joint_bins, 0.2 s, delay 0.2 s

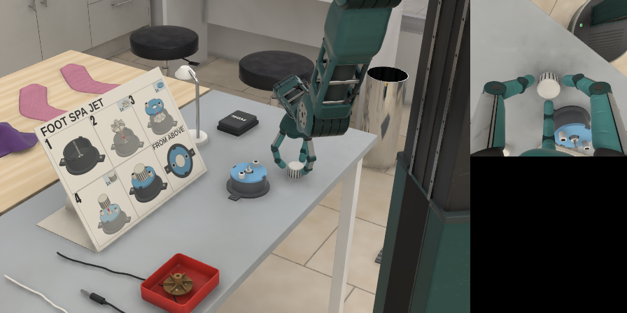R joints 88 19 64 -31 -55 -128, 51 -456 38, 0 0 -100, 62 78 0, 54, tips 0 -36 153, 30 18 152, -30 17 153. Torso joints 811. Base. Camera 438 982 899, -13 -86 -50, -99 14 2

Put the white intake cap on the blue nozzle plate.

128 128 127 128 128 128 93 128 128 128 128 128 128 128 128 128 128 128 128 128
